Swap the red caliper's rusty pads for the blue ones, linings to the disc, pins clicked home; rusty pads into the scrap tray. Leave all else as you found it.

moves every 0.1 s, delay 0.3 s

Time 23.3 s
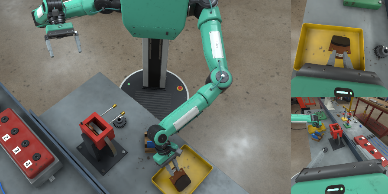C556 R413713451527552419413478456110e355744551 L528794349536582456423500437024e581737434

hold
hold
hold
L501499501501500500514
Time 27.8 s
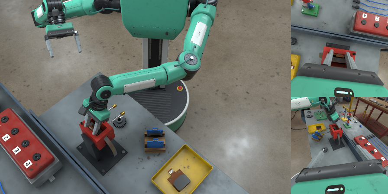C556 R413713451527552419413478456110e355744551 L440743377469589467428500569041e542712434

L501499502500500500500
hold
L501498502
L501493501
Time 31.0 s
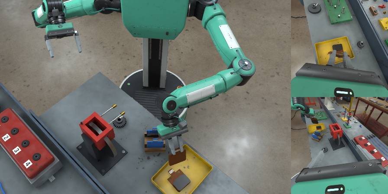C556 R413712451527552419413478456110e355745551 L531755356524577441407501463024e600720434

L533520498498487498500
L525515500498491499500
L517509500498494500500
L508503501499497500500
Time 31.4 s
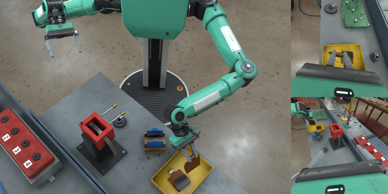C556 R413713451527552419413478456110e355745551 L547767354539574445418501443024e605726436

hold
hold
hold
hold
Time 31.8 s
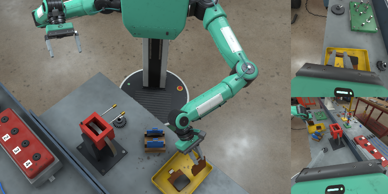C556 R413713451527552419413478456110e355745551 L553771353543573447423500437024e607728437

L501503501500500499507
L501510501499500499500
L501519500498500499500
L501523501
L496523506501500500500
L491519512503500502500
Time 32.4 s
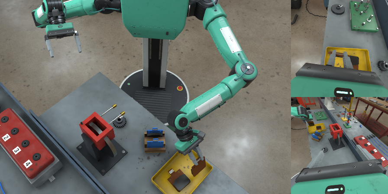C556 R413713451527552419413478456110e355745551 L553773353544573447423500437024e606729437

L486516517504500504500
L484519521507501506500
L486524518509500507500
L489526515509500507500
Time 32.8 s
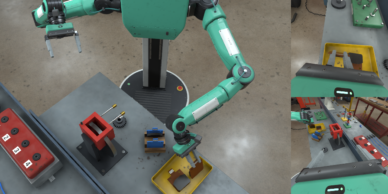C556 R413712451527552419413478456110e355745551 L551782355544573447423500436024e605734438

L492525513508500506500
L494521510508500506500
L497515507507500505500
L499510505505500503500
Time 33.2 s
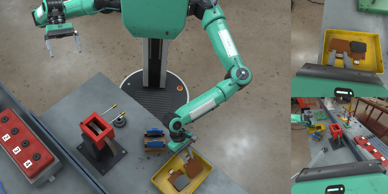C556 R413713451527552419413478457110e355744551 L545791362536582455423500437024e604739439

L500507503503500502500
hold
hold
hold
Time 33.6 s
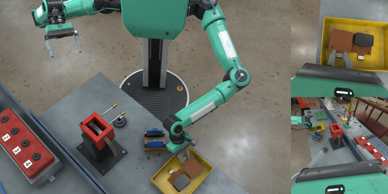C556 R413713451527552419413478456110e355745551 L543799365530587462422500437024e603742440

L502500501500500500514
hold
hold
hold
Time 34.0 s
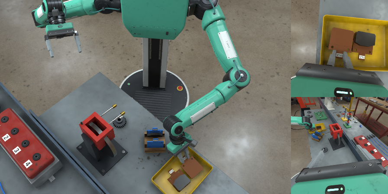C556 R413713451527552419413478456110e355745551 L543799366530588463422500437024e603743440

L500495500
L500490500
L500482501
L499475502500501500500
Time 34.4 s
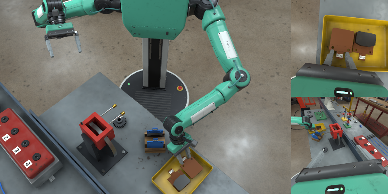C556 R413713451527552419413478456110e355745551 L543800366530588463422500437038e604743440

L494468505501505500500
L486464509501511501500
L479465513501515501500
L475467515502517501500
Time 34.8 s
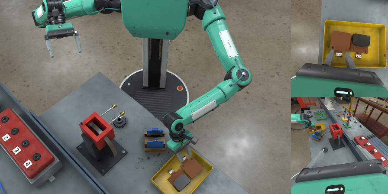C556 R413713451527552419413478456110e355745551 L542793366530588463422500438038e604740440

L472470516502517501503
L469474516502517502500
L467480517502517501500
L466485519502517501500
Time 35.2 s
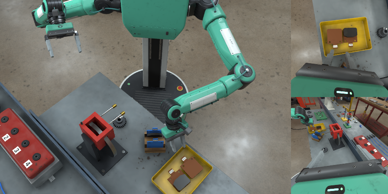C556 R413713451527552419413478456110e355745551 L532776372520589459409501458038e606734438

L467492520502516501500
L470498519501515501500
L476501517501512501500
L485502513501507501500
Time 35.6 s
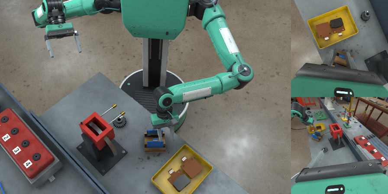C556 R413713451527552419413478456110e355745551 L520769379509590458402501479041e602730436

L492502508501504500500e495498498
hold
hold
hold
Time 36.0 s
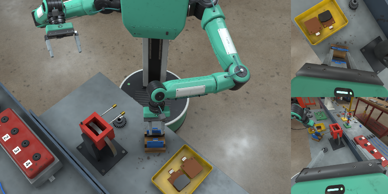C556 R413713451527552419413478456110e355744551 L509769386501591459400500497041e598731435

L501503499
L501508497
L501516493
L501522491500501501500
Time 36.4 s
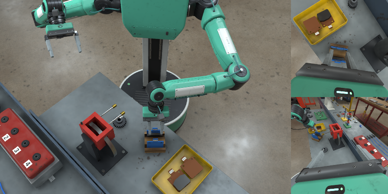C556 R413712451527552419413478456110e355744551 L508770386501591459400500498041e598730435

L501521492
L501514494
L501508497
L501505499
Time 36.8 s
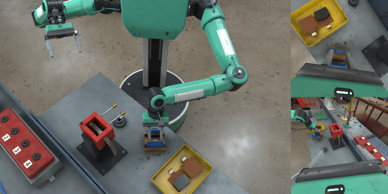C556 R413713451527552419413478456110e355744551 L508778383500592460400500499041e597733436

hold
hold
L501499500499500500460
hold
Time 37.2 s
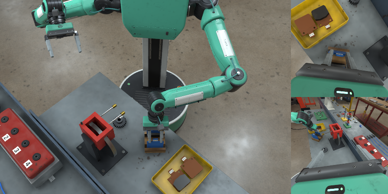C556 R413713451527552419413478456110e355745551 L508782381500592460400500499041e597735436

L501499501
hold
L501497501
L501492501
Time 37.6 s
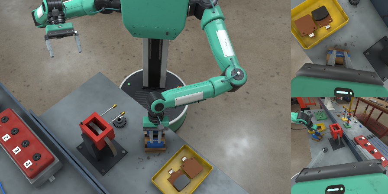C556 R413713451527552419413478456110e355745551 L508782381500591459400500499024e597735436

L501484501
L500472501
L499462501500501501500
L495456502500505501500
L491454501500510500500
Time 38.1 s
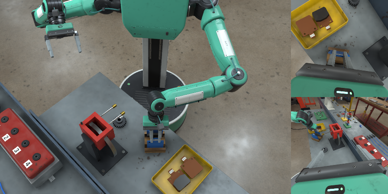C556 R413713451527552419413478456110e355744551 L508780381500591459400500499024e597734436

L484451501500514500500
L479450501500517500500
L474450501500518501500
L470450500500518501500
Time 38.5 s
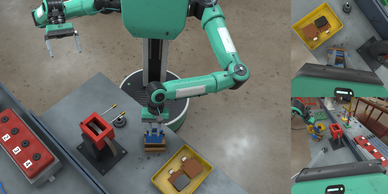C556 R413712451527552419413478456110e355745551 L506762381497591460400500507024e596726434

L467451500500518501500
L466453500500517500500
L463459500500515500500
L459464499499514501500
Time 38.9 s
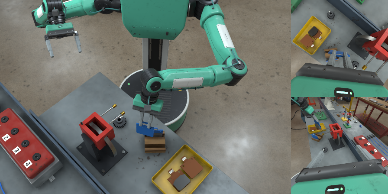C556 R413713451527552419413478457110e355745551 L494741381487592463405500532024e588715431

L455472498499513501500
L453481497500511500500
L451490497500509500500
L452497497499507501500
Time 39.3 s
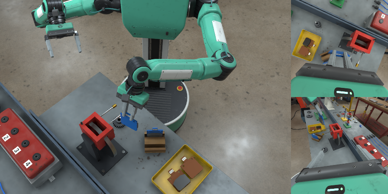C556 R413713451527552419413478457110e355744551 L480725381480592467414500552024e573704430

L455502497499505501500
L460504497499504501500
L472505498499503500500
L483504499
